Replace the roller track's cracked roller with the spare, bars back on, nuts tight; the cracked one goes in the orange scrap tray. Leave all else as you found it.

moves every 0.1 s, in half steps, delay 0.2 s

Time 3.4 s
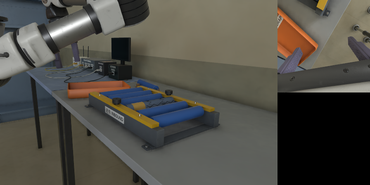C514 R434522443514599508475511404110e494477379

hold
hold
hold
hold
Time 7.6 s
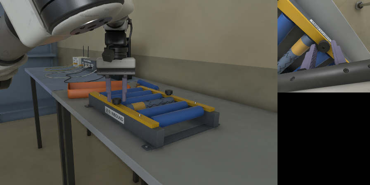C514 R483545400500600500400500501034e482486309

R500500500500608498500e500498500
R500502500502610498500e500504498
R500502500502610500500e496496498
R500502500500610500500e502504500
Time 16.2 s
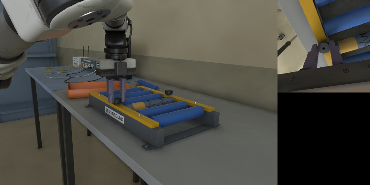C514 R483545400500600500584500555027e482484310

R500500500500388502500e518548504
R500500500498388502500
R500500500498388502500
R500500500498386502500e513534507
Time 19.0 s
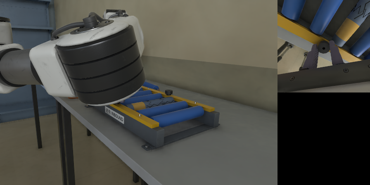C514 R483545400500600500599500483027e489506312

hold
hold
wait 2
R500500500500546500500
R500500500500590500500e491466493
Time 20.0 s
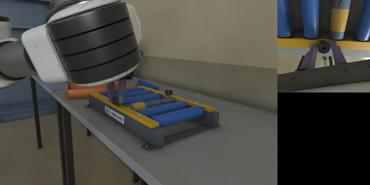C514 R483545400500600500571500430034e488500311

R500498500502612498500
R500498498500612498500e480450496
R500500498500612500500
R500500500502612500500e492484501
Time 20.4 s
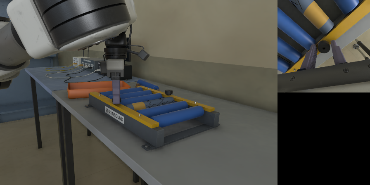C514 R483545400500600500496500400034e484490310

R500500500502612498500e498498502
R502500500500612500500e502504500
R500500500500612500500e500496502
R500500500500612500500e500500498
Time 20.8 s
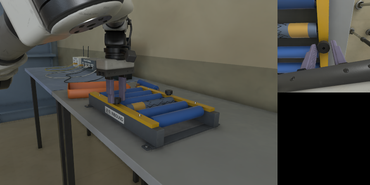C514 R483545400500600500425500434034e482485309

R500500500500612498500e504508500
R500500500500612498500e502504500
R500500500502612500500e500502500
R500500500502614500500e498498498
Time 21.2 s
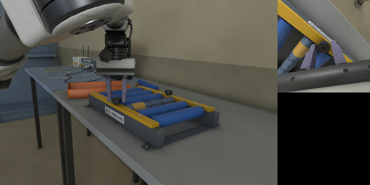C514 R483545400500600500401500510034e482486310

R500500500500614500500e502502502
R500500500500612500500e500498502
R500500500500612498500e500500500
R500500500500612498500e498496500
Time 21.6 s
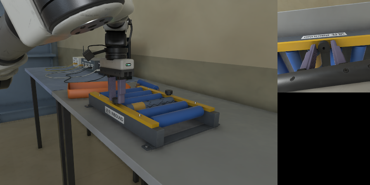C514 R483545400500600500440500580034e482485310

R500500500502612500500e498500500
R500500500502612500500e498498498
R500500500500612498500e502502500
R500500500500612498500e500498502
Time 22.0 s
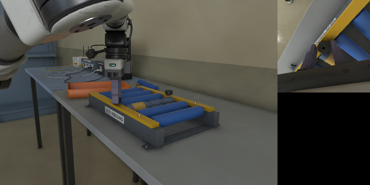C514 R483545400500600500518500598034e482485310

R500500500500612500500
R500500500502606500488
R500500500502568498500
R500500500500520500500
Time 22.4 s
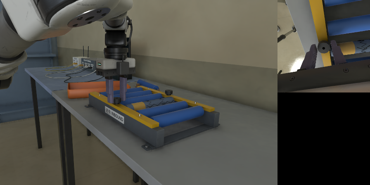C514 R483545400500600500584500555034e481483310

R500500500500460500500e506514501
R500500500500414500500
R500500500500392502500
R500500500500388502500
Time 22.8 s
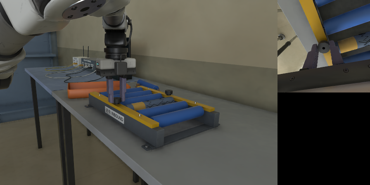C514 R483545400500600500583500555027e480481310

R500500500498388502500e520546504
R500498500498388500500
R500498500498388502500
R500498500498388502500e517542510
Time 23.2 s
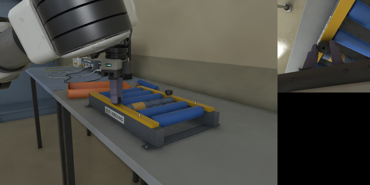C514 R483545400500600501517499599027e485492309

R500498500498388500500e507514507
R500498500498386500500e502498502
R500498500498386500500e503502506
R500498500498388500500e500492502
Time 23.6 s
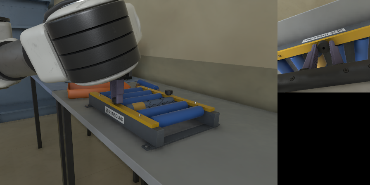C514 R483545400500600500440499580027e487500310

R500498500498388500500e502500500
R500498500498388500500e500494500
R500498500498388500500e502500500
R500498500500388500500e498496498
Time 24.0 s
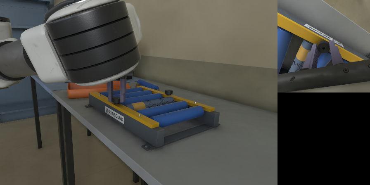C514 R483545400500600500400500510027e488500311

R500496500498388500500e502498504
R500496500498388500500e498490498
R500496500500386502500e498494500
R500496500498386502500e504504502
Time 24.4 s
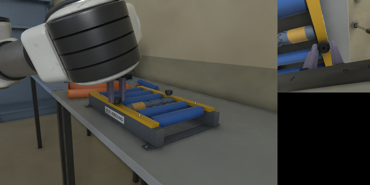C514 R483545400500600500425500434027e488500311

R500496500498388502500e502498502
R500496500498388502500e504504502
R500496500498388500500e498490498
R500496500500388500500e500500500
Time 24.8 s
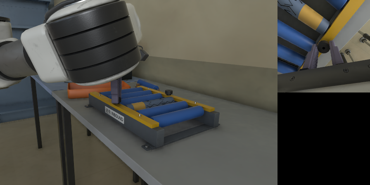C514 R483545400500600500497500400027e488500311

R500496500498388500500e500494500
R500496500498386500500e502498502
R500494500500388500500e504512504
R500494500500396500500
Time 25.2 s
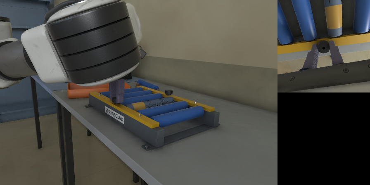C514 R483545400500600500571500430027e488500311

R500494500498432500500
hold
R500494502500496500500
hold
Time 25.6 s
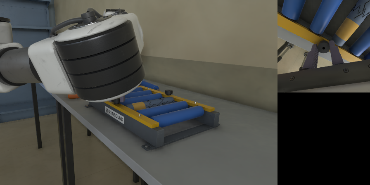C514 R483545400500600500599500483027e489505312

R500496500500500500510
R500498500500500500507
R500500500500506500500
R500500502500544500500e495478493
R500502500500586500500
R500500498500608500500e487460491
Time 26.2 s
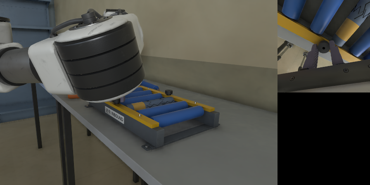C514 R483545400500600500598500482032e489505312

R500500500502612498500e483452490
R500500500500612498500
R500500500500612500500e484454496
R500500500502612500500e480452496
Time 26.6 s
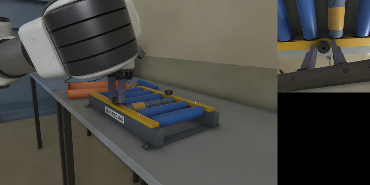C514 R483545400500600500563500422034e486497310

R500500500502612498500e478448496
R500500500500612498500e488470499
R500498500500612500500e496488502
R500500500502612500500e500502500
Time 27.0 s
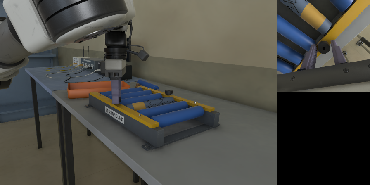C514 R483545400500600500486500401034e483486309

R500500500502612500500e498498498
R500500500500612500500e504510500
R500500500500612500500
R500500500500612500500e502504500
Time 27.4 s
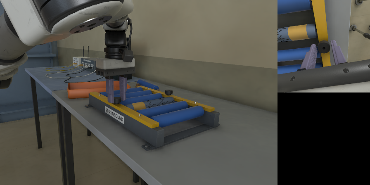C514 R483545400500600500418500443034e482485309

R500498498500612498500
R500500500500612498500e504506500
R500500500500612500500
R500500500502612500500e502508498
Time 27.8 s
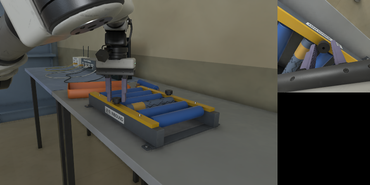C514 R483545400500600500402500521034e482485310

R500500500500614498500
R500500500500612500500e502504500
R500500500500612500500e502506498
R500500500502612498500e502510498
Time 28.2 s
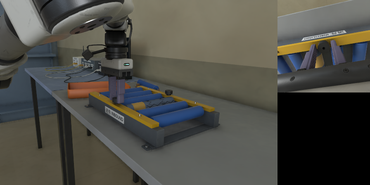C514 R483545400500600500449500586034e482484310

R500500500502612498500e496498496
R500500500502612500500e500504498
R500500500500614500500
R500500500500612500500
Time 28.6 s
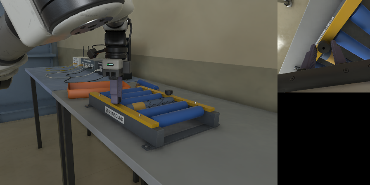C514 R483545400500600500527500596034e482485309

R500500500500604498488e486468501
R500500500500568500500
R500500500500522500500
R500500500500462500500
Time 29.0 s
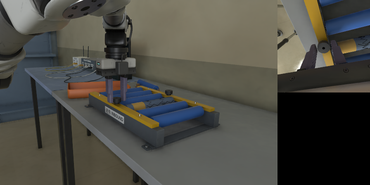C514 R483545400500600500588500547034e480480310

R500498500500414500500
R500498500500390500500
R500498500500386500500
R500498500500388502500
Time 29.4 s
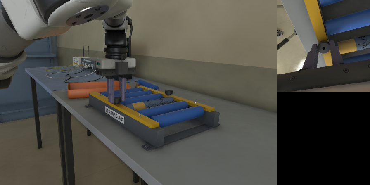C514 R483545400500600500578500563027e482484310

R500498500500388502500e516544506
R500498500498388502500
R500498500498388502500
R500498500498388502500e506510503
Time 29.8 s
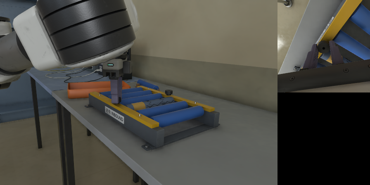C514 R483545400500600500507500600027e486496310

R500498500498388500500e502498502
R500498500500388500500e496486502
R500498500498386500500e500494502
R500496500498388500500e500492502
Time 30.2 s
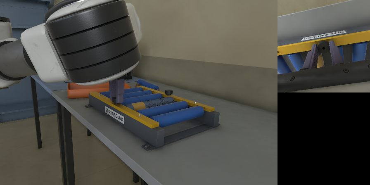C514 R483545400500600500432500573027e488501311

R500496500498388502500e502498502
R500496500500388500500e502504504
R500496500500388500500e498494500
R500496500498388502500e504502504
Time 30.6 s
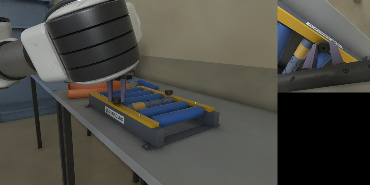C514 R483545400500600500400500500027e488500311

R500496500498386502500e500494500
R500496500500386502500e500498502
R500496500500388502500e496486500
R500496500498388500500e502498502
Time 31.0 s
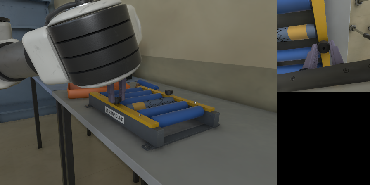C514 R483545400500600500432500427027e488500311

R500496500498388500500e502498502
R500496500498388502500e502498502
R500494500498388500500e502500502
R500494500498388500500e500492502
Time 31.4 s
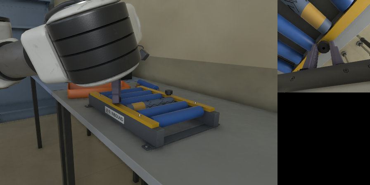C514 R483545400500600500507500400027e488500311

R500494500500386500500e502504502
R500494500500386500500
R500494500498396500500e513534511
R500494500500434500500
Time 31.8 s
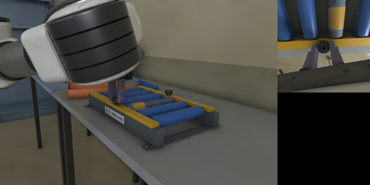C514 R483544400500600500578500437027e488501311

R500494500500474500500
hold
hold
R500498500500500500510
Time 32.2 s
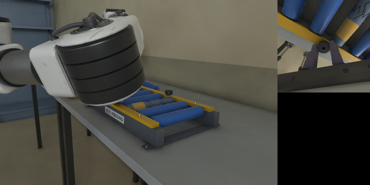C514 R483544400500600500599500483027e489506312

R500500500500506500507
R500500500500544500500
R500500500500586500500e490464495
R500500500500608500500
R500500500500612498500e485452488
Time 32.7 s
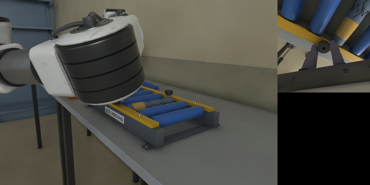C514 R483544400500600500596500471037e489506312

R500500500500612498500
R500500500500612500500e484454494
R500500500502612500500e481450494
R500500500502612498500
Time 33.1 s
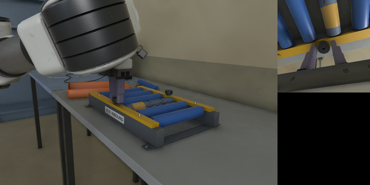C514 R483544400500600500546499411034e486496310

R500500500500612498500e480450498
R500500500500612500500e492480501
R500498500502612500500e496496500
R500500500502612500500e502508498
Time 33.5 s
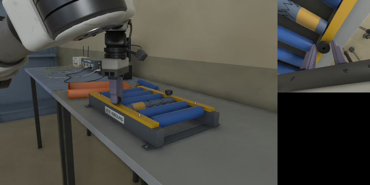C514 R483545400500600500466500406034e482486310

R500500500500612498500e500498500
R500500500500612500500e502502502
R500500500500612500500e498496500
R500500500500612500500e500500500
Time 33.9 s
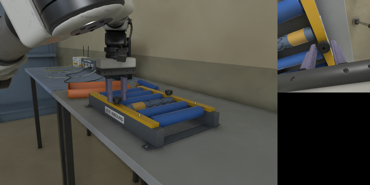C514 R483545400500600500408500460034e482485309

R500500500500612498500e498496500
R500500500500612498500e502502500
R500500500500614500500e504508498
R500500500502614500500e500504498
